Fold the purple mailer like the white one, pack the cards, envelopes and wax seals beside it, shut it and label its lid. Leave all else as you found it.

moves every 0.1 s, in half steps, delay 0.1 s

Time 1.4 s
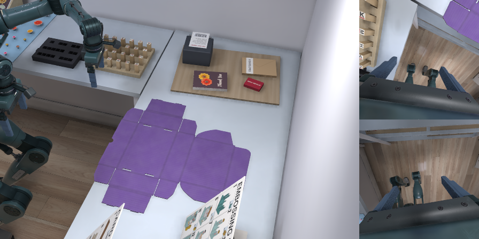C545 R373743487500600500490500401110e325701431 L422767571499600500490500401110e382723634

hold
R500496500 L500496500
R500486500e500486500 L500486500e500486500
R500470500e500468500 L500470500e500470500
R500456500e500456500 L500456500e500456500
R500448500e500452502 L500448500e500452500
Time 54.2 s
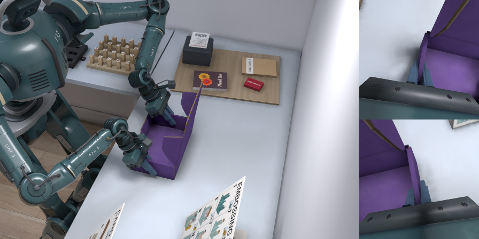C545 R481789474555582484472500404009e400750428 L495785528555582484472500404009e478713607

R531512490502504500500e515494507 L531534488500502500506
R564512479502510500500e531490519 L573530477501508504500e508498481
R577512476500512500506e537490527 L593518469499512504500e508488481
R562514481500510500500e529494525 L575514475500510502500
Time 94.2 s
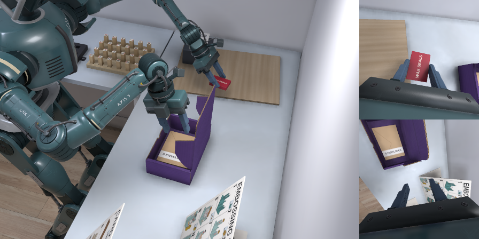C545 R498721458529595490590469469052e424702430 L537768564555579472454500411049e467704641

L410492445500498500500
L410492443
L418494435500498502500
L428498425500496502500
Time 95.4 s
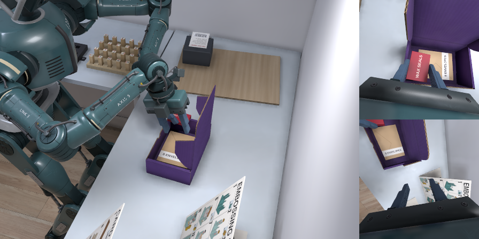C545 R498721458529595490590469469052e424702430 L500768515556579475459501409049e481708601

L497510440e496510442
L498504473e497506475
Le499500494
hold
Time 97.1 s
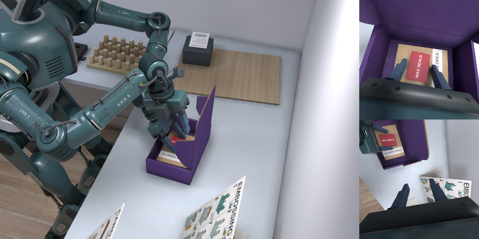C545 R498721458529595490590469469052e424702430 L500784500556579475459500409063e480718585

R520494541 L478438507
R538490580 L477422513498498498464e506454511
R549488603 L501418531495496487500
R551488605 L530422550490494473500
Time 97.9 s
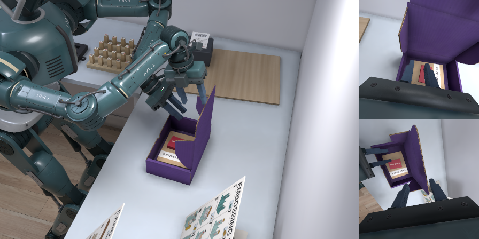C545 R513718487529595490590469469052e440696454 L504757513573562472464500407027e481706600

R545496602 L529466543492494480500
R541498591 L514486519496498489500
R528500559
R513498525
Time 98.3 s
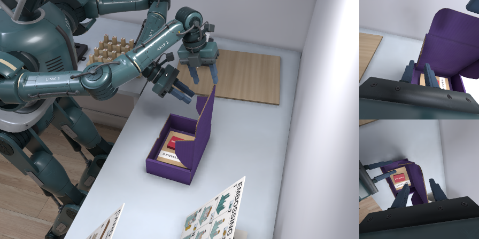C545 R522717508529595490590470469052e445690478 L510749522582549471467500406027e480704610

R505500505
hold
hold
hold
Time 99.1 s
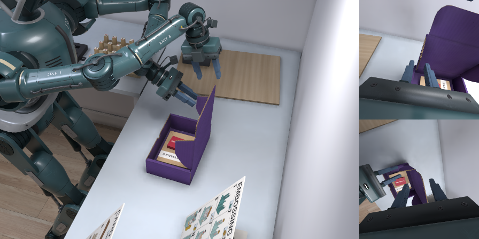C545 R524716512529595490590469469052e446689483 L515752520582549471467500406027e481705608

L540524484e501516484
Le501502496
L500500498
L498500498500500500474
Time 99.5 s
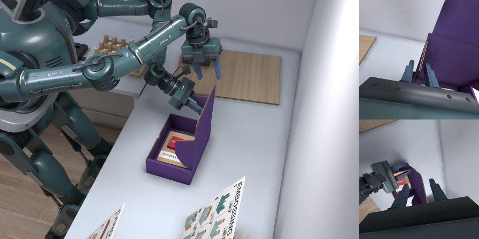C545 R524716511529595490590469469052e446689483 L524758517582549471467500405027e481708604

hold
hold
hold
hold
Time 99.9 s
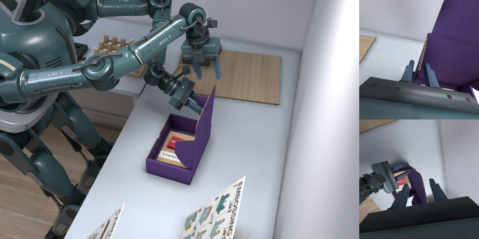C545 R524716512529595490590469469052e445689484 L524758516582549471467500405027e481708604

hold
hold
hold
hold
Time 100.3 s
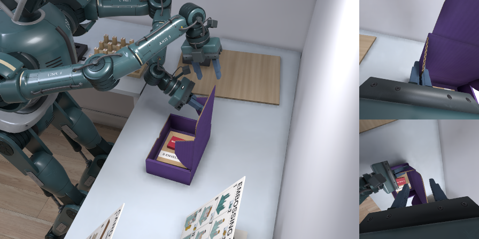C545 R524716512529595490590469469052e445690484 L524758516582549471467500405003e481708604

hold
L498500502
L493502503496500489500
L487504505493500476500
L482506506490500469500
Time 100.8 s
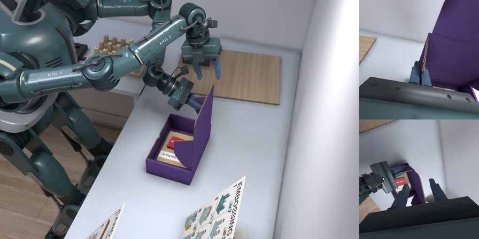C545 R524716511529595490590469469052e445690484 L523758517585544471467500405003e481709604

L482508506490500469500
L482510506490500469500
L482510506490500471500e496532491
L482512506490500469500e495532487
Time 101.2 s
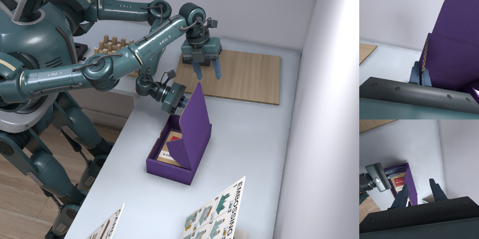C545 R524716511529595490590469469052e445690484 L519760518592522468467500406003e480716604

L485512505492500472500e495530485
L489508504494500480500
hold
hold
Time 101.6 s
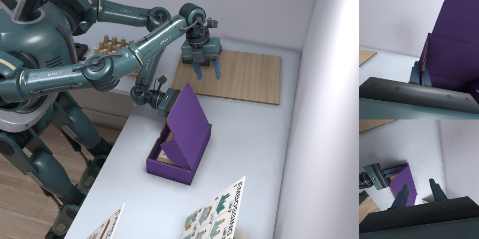C545 R524717511529595490590469469052e446689483 L516761519594505467467500406003e480722602

hold
R485518505501500504500
R472536508502500509500
R465548509504500511500
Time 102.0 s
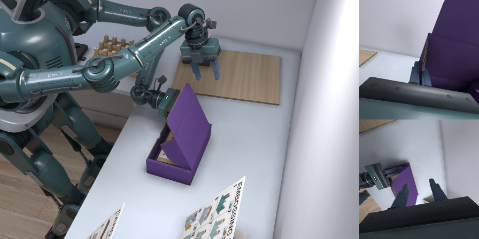C545 R522719512527596490590471469052e446690482 L516761519594505467467500406003e480722602

R463546510505500513500
R458546513508500520500
R456546515509500526500
R462550514506500520500
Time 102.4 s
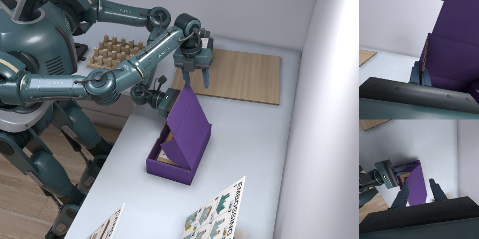C545 R514728515516599495593483467052e446697477 L516761519594505467467500406003e480722602

R471558510
R487562505 L502500498
R502562498e499528485
R511554494
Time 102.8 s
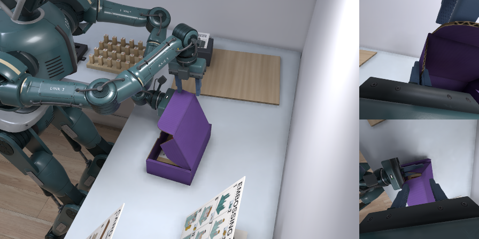C545 R508739517509600497594490468053e447704475 L516761519594505467467500406003e479723602

R518546494500500498472
R523544491
R527540490 L498500502500500500516
R523526491
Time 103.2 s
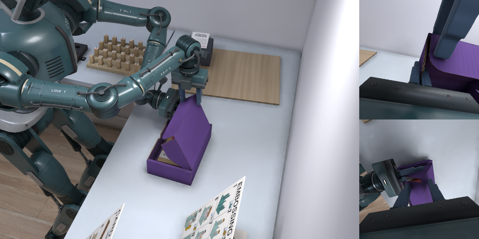C545 R511748516509600497594491468040e446708475 L517761519594506467467500406004e480722602

hold
hold
L496502501
L460500514
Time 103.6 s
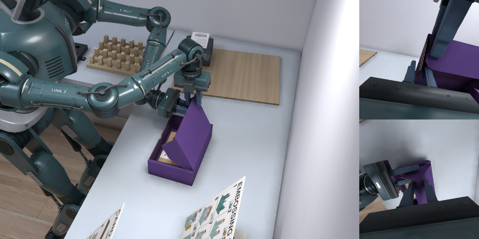C545 R513749515510599497594490468026e447709475 L516761519594505467467500406019e480722602

R502510498498500498500 L426500529e497510514
R494516501496502491500 L418504546e495512523
R485522505492502482500 L436508558502500500509e489518541
R478530507490500473500 L474508582504500499500e480516582
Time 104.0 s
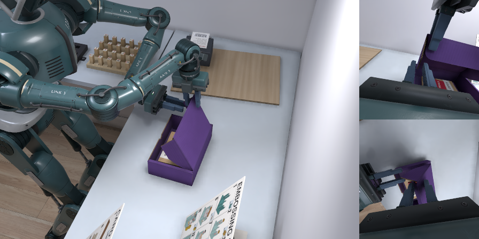C545 R512750515514599495593485467026e446710474 L502761526594506467467500406019e479724605

R474534509487500466500 L508502602506500499500e473494613
R474538509488500463500 L529492611517500498500
R476538507488500463500 L538486607529502498500e457452624
R478540505487500464500 L541484603537504498500e442450624
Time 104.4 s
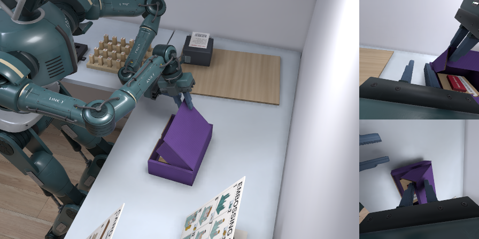C545 R506756517537592487587461470026e444716465 L504761546594508467466508406028e474723625

R480540506487500464500 L544482606539504498500e426454621
R483540504487500466500 L542482606539502498500e416460613
R485540503488500469500 L542482606539502498500
R487538503493500478500 L543482604539504498500
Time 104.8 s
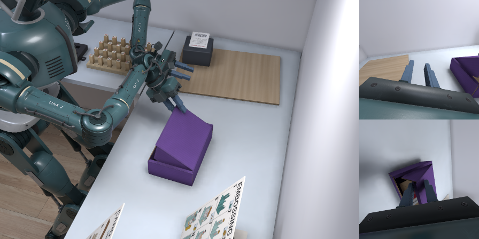C545 R502763519559578479574438474027e442721461 L512757568593516468464534413028e459713649

R489534504495500487500 L540484599539504500500
R494522501497500493500 L525490563525502499500
L509496523
hold
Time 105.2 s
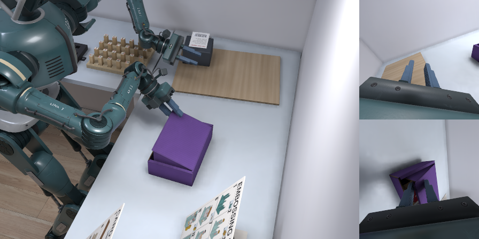C545 R500768520566571477567430476027e441725461 L519755584593522470462552423028e442709663

hold
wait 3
L500502498
hold
hold
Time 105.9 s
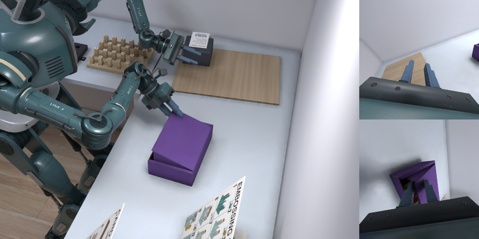C545 R500769519566571477568430476027e441725461 L519755584593522470463552423028e442709663

hold
R500498500505500515500
R500496502510500531540
R495498503512500537540
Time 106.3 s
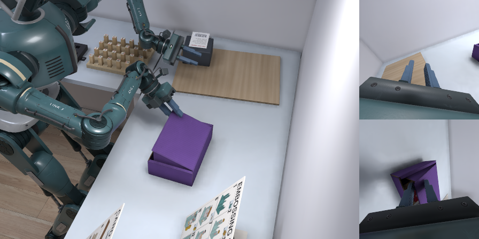C545 R500768519561576479572435475027e441725461 L519755584593522470463552423028e443709663

R489504506513500536537
R487510505510500527500
R489514506507500516500 L499500506502500500500
R489520506 L499500531510500500500
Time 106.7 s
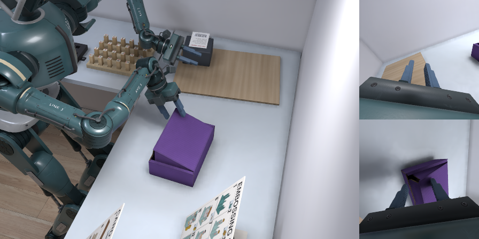C545 R498769520543589485584455470062e441724461 L519755584593522470463552423028e443709663

R489526506 L500500557521502498500
R489534504 L496502573527502500500
R491538502 L492504576527502500500
R496538501 L486506573527502500500
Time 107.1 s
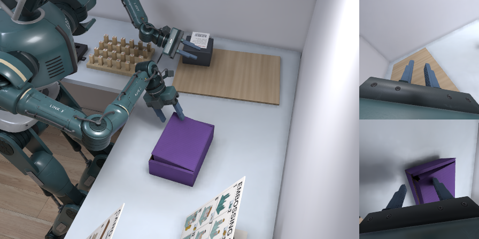C545 R496775521542590486585456470068e440727462 L518755596592526472462563432028e433708668

R498534500 L482510572527502498500
R500520500 L478510571527502498500
R500508500 L476512571527502500500
L474512570527502500500
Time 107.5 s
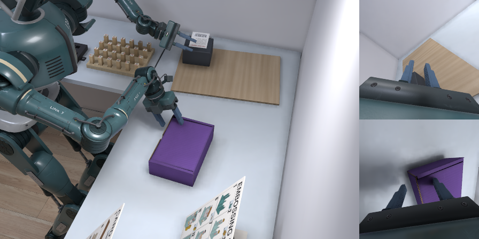C545 R495780521542590486585456470068e439730462 L514757611592530476462575446028e418708672

R500498500 L474512570527502500500
R501464494502500502500e506476493 L474512570527502500500
R503426486503500503460e506456481 L474510570527504500500
R510412463509498504460e496456460 L475510568527502498500
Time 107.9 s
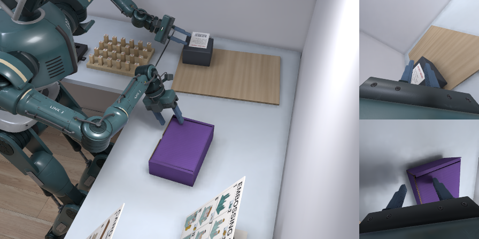C545 R495775521541590486585456470067e440728461 L509759625592534480461584462028e404706673

R516424438513498507460 L476512571527502498500
R519436424516498510460 L479514567527502500500
R520438420518500510460 L483518570527502500500
R519442422519500508464 L489524567527502500500
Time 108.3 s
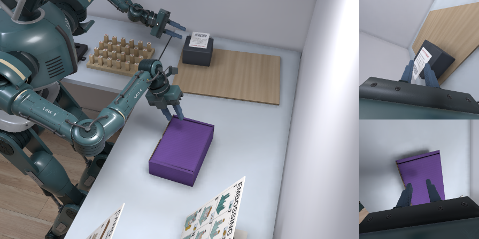C545 R498759508537593496587464467031e437721451 L504762639592536485461590480028e394704673

R519440422517498508500 L496530567527502500500
R519442424517498508500 L503532562525502499500
R517448430517498508500 L506532557523502499500
R512466454 L506522538516500500500
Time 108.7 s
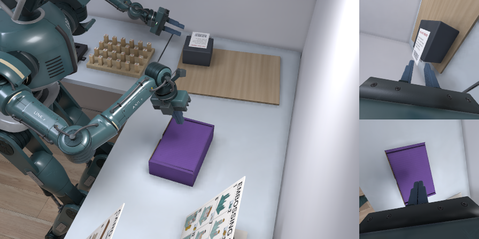C545 R502747492531595508589474464000e432716441 L503768653592538490462592498028e390708672

R506484481503500503500 L502510519508500500500
hold
R500500500
hold
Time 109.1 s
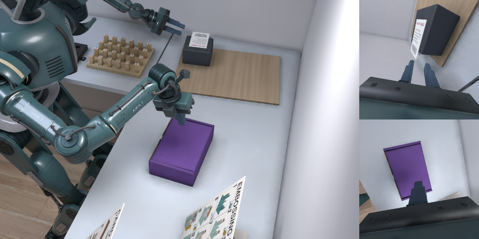C545 R503744488529595511590476463000e430715439 L504770656592538492462592503028e389711672

hold
L528510502499500494500
L556520504498500489500
L569516501498500491500
L564506498
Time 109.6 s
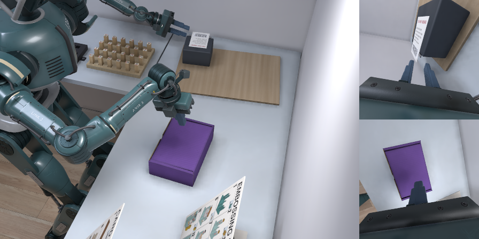C545 R503744488529595511590476463000e430715439 L511772657594534492466594503028e393717672

L546498496
L527500498
L512500501
L504500501
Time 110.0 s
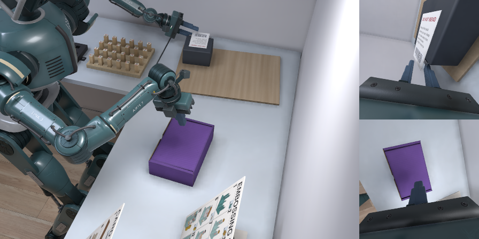C545 R503744488529595511590476463000e430715439 L520772656594533492467594502028e403718672

hold
L498500500500500500473
hold
L500500500
hold
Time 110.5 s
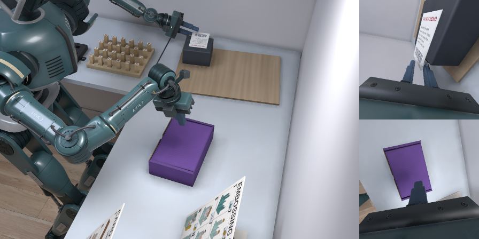C545 R503744488529595511590476463000e430715439 L520772656594533492467594502018e403717672

hold
hold
L500504500
L500494502
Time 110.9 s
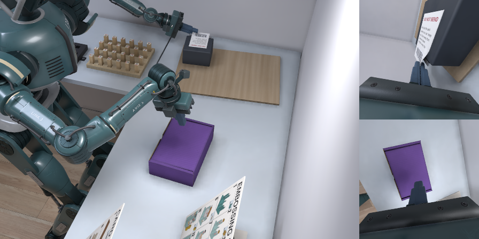C545 R503744488529595511590476463000e430715439 L520772656594533492467594503000e403718672

L500480502
L500460500500500498500
L498444500500500492500
L498438500500500490500
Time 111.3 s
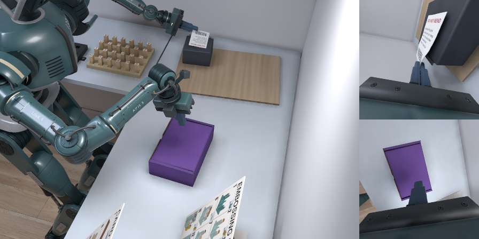C545 R503744488529595511590476463000e430715439 L520768657594533492467594503000e403714673

L500442502500500492500
L500464500499500494500
L500482500
hold
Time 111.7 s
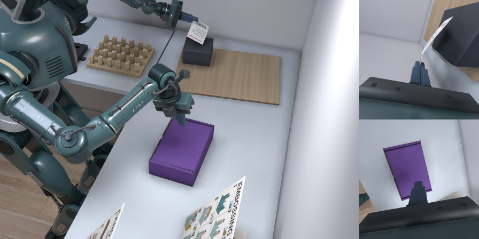C545 R503744488529595511590476463000e430715439 L520757656596527492473596503000e399712673

hold
hold
L506498454
L510496406500502498500
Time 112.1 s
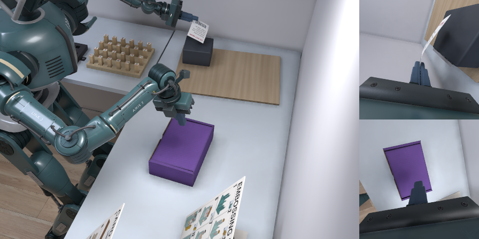C545 R503744488529595511590476463000e430715439 L520756656596527492473596502000e399712673

L512498378500504498500
L511496384498502498500
L511496386498502498500
L511496386498504498500
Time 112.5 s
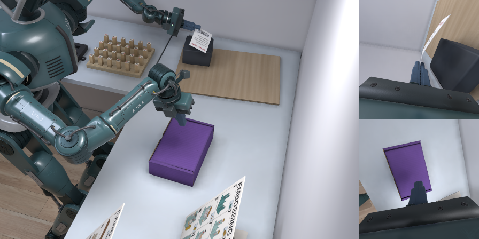C545 R503744488529595511590476463000e430715439 L522755635596525490475597502000e411706673

L511496384498504498500
L509498385501504496500
L503498382501504496500
L497498385498504498500
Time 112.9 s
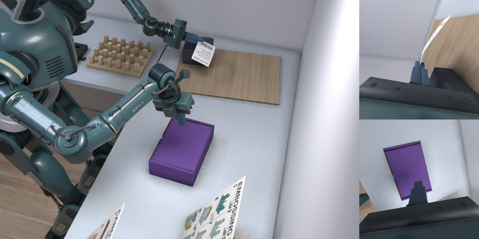C545 R503744488529595511590476463000e430715439 L524755612596523488477597503000e428708669

L490498385498504498500e595512451
L484500386499504496500e594512443
L480500385499504496500e595514431
L476504386499504496500e588522427
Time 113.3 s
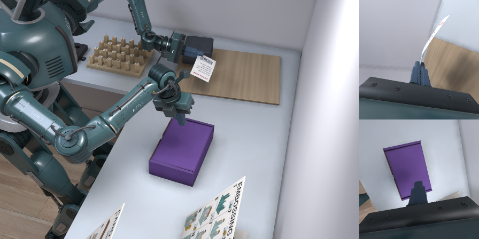C545 R503744488529595511590476463000e430715439 L522754588597521485479598503000e447710660

L473502388499504496500e583522418
L471504389499506496500e575526410
L471504389499506496500e566530404
L473504390499504496500e559532398
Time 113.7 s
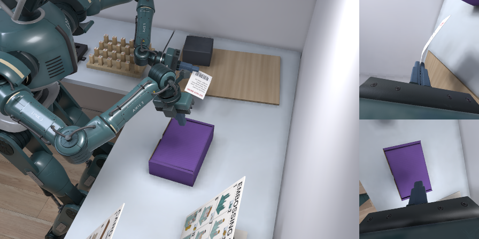C545 R503744488529595511590476463000e430715439 L517755564597518482482598503000e465715643

L471502387499504496500e552530393
L471502387501506496500e540530390
L471502387501506496500e530530390
L471502389499506496500e520530390
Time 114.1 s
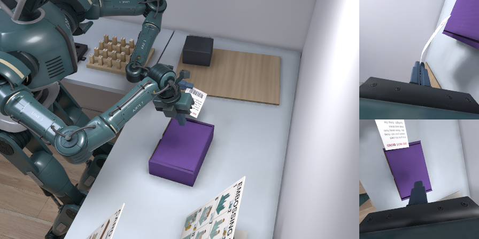C545 R503744488529595511590476463000e430715439 L511756541597515479485599503000e475721621

L471504387499506496500e512528390
L471504389499504496500e503526392
L473502392499504496500e496522395
L474504402499504496500e491518408
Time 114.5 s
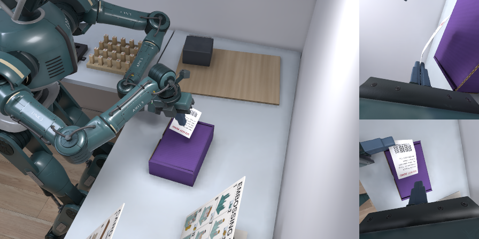C545 R503744488529595511590476463000e430715439 L505756518596512475489599503000e478727598

L484502435500504498500
L492500472
hold
hold
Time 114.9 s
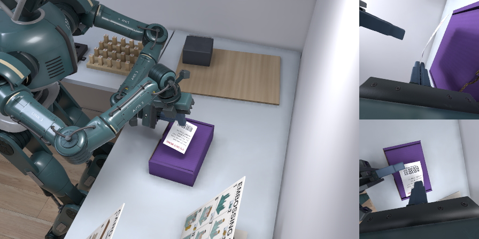C545 R503744488529595511590476463000e430715439 L501757504596510474491600503000e477730585

L500500500
hold
hold
hold
hold
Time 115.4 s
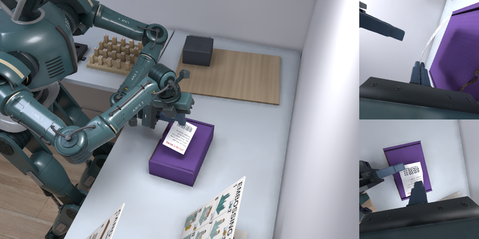C545 R503744488529595511590476463000e430715439 L501757504596510473491600503000e477730585

L500500502
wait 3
R502526498 L503526507506496493500
R505552497 L505552513513492488500
R505568495500502500500 L507556516512494490500
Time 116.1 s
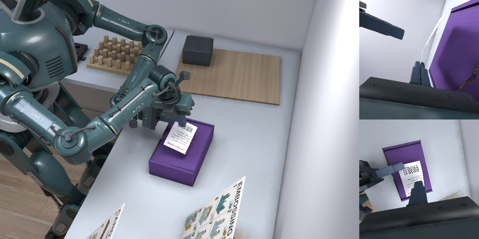C545 R503747488529595511590476463000e430716439 L501760505597508475493600505000e477731585

R505564497 L509538516510498494500
R500564500e492526498 L508530518509500496500
R500566500e490526498 L508526518509500498500
R500566498e490524498 L506516511
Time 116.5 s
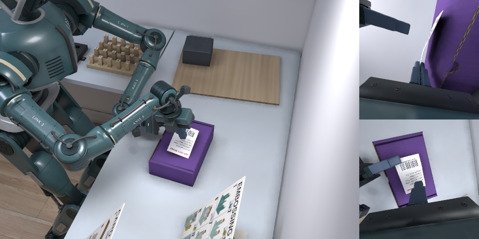C545 R504761487530595510590476463000e429722438 L503768508597505477498599513000e475735585

R500564500e493528503
R500552500
R500538500
R500520500
